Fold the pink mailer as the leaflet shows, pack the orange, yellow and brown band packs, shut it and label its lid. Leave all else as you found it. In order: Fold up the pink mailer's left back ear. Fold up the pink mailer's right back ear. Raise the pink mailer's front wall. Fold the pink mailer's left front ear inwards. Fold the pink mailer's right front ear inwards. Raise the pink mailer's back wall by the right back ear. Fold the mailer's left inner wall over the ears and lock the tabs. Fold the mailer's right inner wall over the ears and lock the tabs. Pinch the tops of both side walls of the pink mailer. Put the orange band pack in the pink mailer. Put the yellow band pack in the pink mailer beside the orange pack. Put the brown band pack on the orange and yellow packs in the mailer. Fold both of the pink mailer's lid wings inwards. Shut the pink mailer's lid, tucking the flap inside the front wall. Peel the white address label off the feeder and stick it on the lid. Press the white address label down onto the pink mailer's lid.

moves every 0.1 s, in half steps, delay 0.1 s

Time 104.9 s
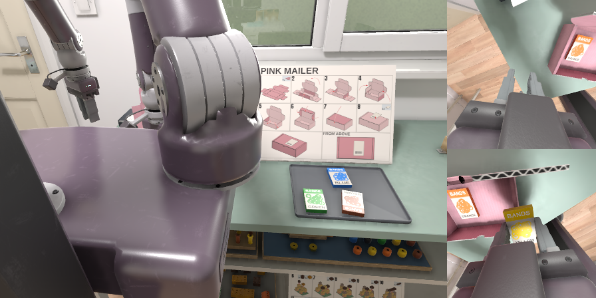C531 R458606409500600499581499442049e468483389 L395594454500600500577500436028e397482410

R466514556503508500500
R479518543503508500500
R487534529
R494552518
R499566511
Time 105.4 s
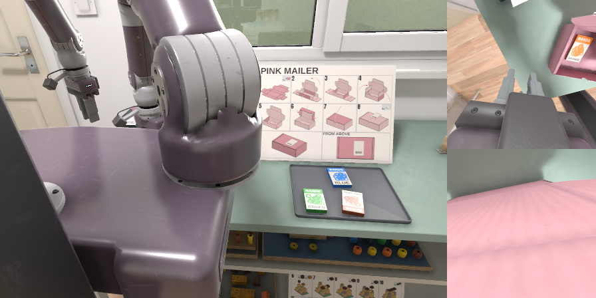C531 R449612423500600500577499437049e464492394 L395594454500600500577500436028e397482409

R501568507
R501554502
R502536499
R503522497
R503514497500500500510
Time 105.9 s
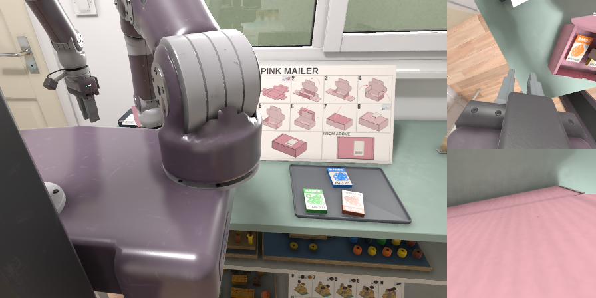C531 R449627425500600500577500437049e462506399 L395594454500600500577500436028e397482409

R502506499500500500505
hold
hold
hold
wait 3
R505500496
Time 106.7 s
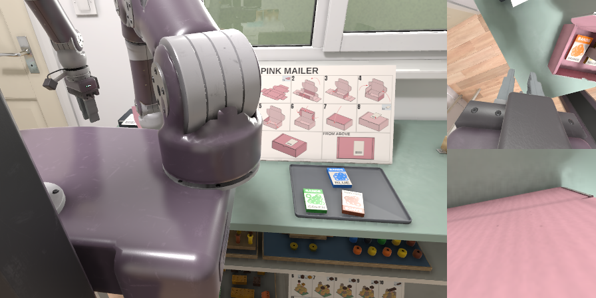C531 R449629425500600500578500437054e462508399 L395594454500600500577500436028e397482409

hold
R503498497
hold
hold
R502498499500500500505
hold
